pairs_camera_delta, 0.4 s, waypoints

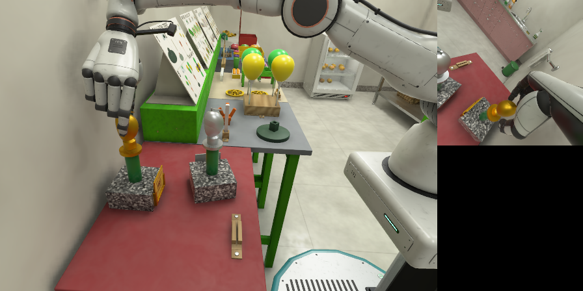R -223 -60 602, -18 85 50, 15 52 -84, 35, tips 22 27 177, 22 106 178, 9 61 105, -14 57 93, -30 55 85. Base. Camera 506, 4 -85 -52

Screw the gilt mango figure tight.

position x=+1 y=+1 z=-1 grip=-10 thumb thumb_x=+0 thumb_y=+7 thumb_z=+0 index index_x=+0 index_y=-8 index_z=+0 middle middle_x=+0 middle_y=+0 middle_z=+0 ring ring_x=+0 ring_y=+0 ring_z=-1 little little_x=+0 little_y=+0 little_z=+0 | base forward=+0 left=+0 turn_left=+0.0
